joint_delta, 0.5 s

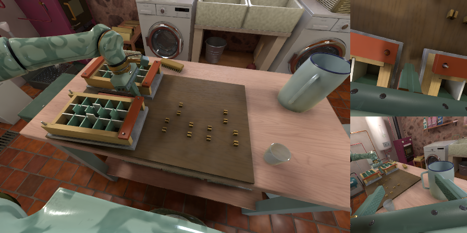R joints 17 51 46 90 -100 117 -90, 422 -484 275, 58 80 -13, 81 -59 0, 110. L joints 94 54 -93 97 -111 88 -72, 512 253 56, 1 -21 -98, -100 -3 0, 0. Torso joints 295. Base. Camera 155 16 461, 58 13 -81, 22 -97 0

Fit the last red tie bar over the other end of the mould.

R500500500501500500500500 L469514496486499468483501 B500500500
